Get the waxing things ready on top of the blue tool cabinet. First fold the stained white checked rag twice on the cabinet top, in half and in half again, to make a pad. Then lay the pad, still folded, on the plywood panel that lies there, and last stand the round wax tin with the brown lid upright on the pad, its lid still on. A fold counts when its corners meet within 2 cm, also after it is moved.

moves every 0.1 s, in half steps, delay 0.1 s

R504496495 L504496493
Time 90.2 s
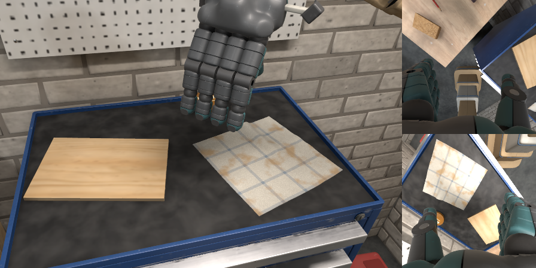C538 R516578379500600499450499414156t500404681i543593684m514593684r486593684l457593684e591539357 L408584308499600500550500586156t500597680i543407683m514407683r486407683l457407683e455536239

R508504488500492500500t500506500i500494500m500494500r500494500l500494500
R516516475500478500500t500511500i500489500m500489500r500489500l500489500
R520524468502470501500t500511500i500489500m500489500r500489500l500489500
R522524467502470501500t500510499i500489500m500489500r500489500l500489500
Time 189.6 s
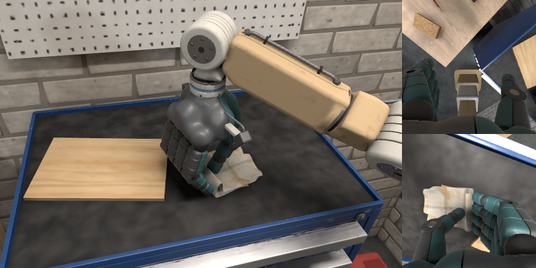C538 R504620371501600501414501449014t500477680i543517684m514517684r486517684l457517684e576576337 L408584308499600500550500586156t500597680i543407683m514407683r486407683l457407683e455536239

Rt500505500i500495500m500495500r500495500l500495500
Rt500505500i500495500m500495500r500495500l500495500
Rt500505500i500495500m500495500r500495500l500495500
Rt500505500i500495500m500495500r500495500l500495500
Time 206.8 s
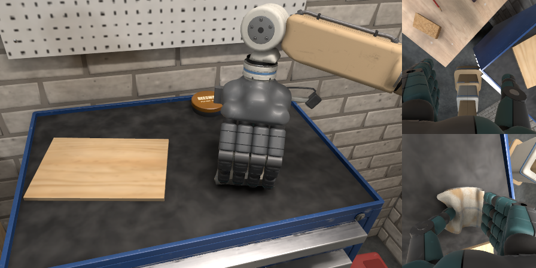C538 R526619374497598479485479403066t500453680i543545683m514545683r486545683l457545683e599558345 L409584308499600500551500586156t500597680i543407683m514407683r486407683l457407683e454535239

R502504492496500501500t500499500
Rt500492500i500506500m500506500r500506500l500506500
R501496496500500500500t500488500i500508500m500508500r500508500l500508500
Rt500487500
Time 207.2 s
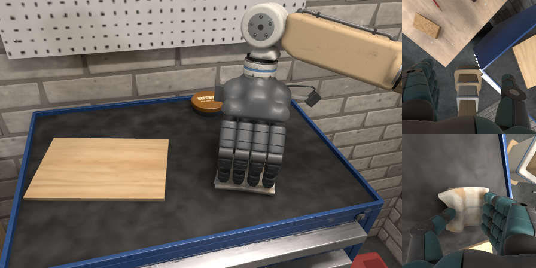C538 R526619374497597477485477404067t500453680i543546683m514546683r486546683l457546683e599558346 L408584307499600500550500586156t500597680i543407683m514407683r486407683l457407683e454535239

Rt500488500
Rt500490500
hold
hold
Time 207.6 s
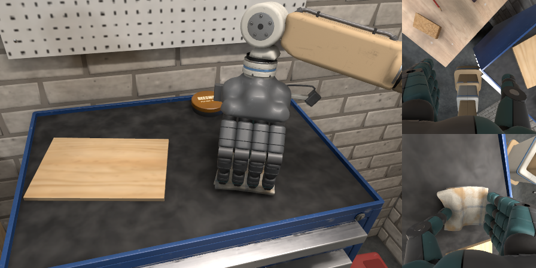C538 R525618374497598478485478404083t500443680i543552683m514552683r486552683l457552683e599558346 L408584307499600500550500586156t500597680i543407683m514407683r486407683l457407683e454535239

Rt500501500i500497500m500497500r500497500l500497500
R505500497496502501500t500510500i500491500m500491500r500491500l500491500
R505502497493502502500t500512500i500488500m500488500r500488500l500488500
R504502499t500513500i500488500m500488500r500488500l500488500
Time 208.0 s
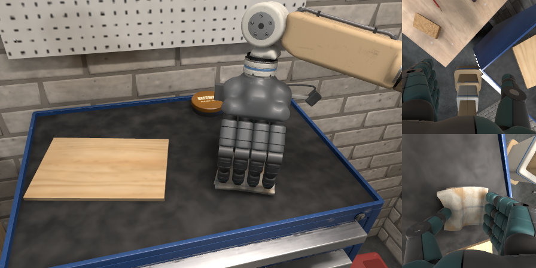C538 R526618374496597477485477404077t500444680i543547684m514547684r486547684l457547684e599558346 L408584308499600500550500586156t500597680i543407683m514407683r486407683l457407683e454535239

R504500501t500512501i500488500m500488500r500488500l500488500
R503500503t500512501i500488500m500488500r500488500l500488500
R503500503t500512501i500488500m500488500r500488500l500488500
R503500503t500512500i500495500m500495500r500495500l500495500
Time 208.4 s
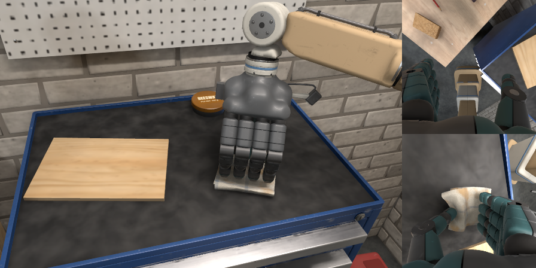C538 R526619376496597476485476404048t500458680i543532684m514532684r486532684l457532684e599557346 L409584308499600500551500586156t500597680i543407683m514407683r486407683l457407683e454535239

R505498506t500512500i500495500m500495500r500495500l500495500
R503498505t500503500i500498500m500498500r500498500l500498500
R503498505t500502500i500498500m500498500r500498500l500498500
R503498505t500501500
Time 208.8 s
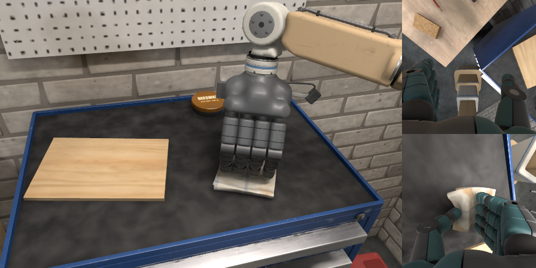C538 R526619377496597475485475404033t500468680i543526684m514526684r486526684l457526684e598557346 L408584308499600500550500586156t500597680i543407683m514407683r486407683l457407683e454536239

R502500507t500505499i500498500m500498500r500498500l500498500
R502500507500500500500t500502500i500499500m500499500r500499500l500499500
R503498505t500502500i500499500m500499500r500499500l500499500
Rt500500501i500501500m500501500r500501500l500501500
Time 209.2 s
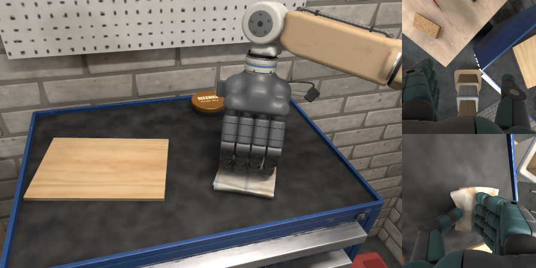C538 R527620380496597475485475404028t500471680i543525683m514525683r486525683l457525683e597557347 L408584307499600500550500586156t500597680i543407683m514407683r486407683l457407683e454536239

hold
R503498497
hold
R501498496502500499500
R500500492511500497500t500498501
R500502487520500497500
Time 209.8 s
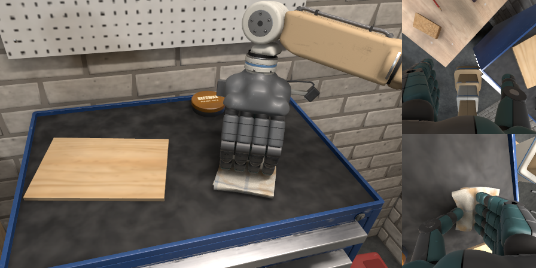C538 R527620380496597476485476404028t500472680i543526684m514526684r486526684l457526684e597557347 L408584307499600500550500586156t500597680i543407683m514407683r486407683l457407683e454536239

R502502486524500497500
R501502490524500497500t500498501
Rt500498501
R501498496504500499500
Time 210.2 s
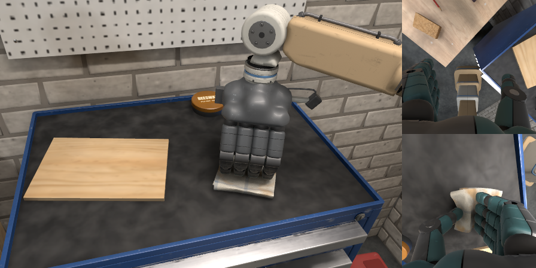C538 R527621378499600493485493401029t500471681i543526684m514526684r486526684l457526684e601559344 L409584307499600500550500586156t500597680i543407683m514407683r486407683l457407683e454536239

hold
hold
Rt500495500i500503500m500503500r500503500l500503500
R501500496504500501500t500489500i500508500m500508500r500508500l500508500
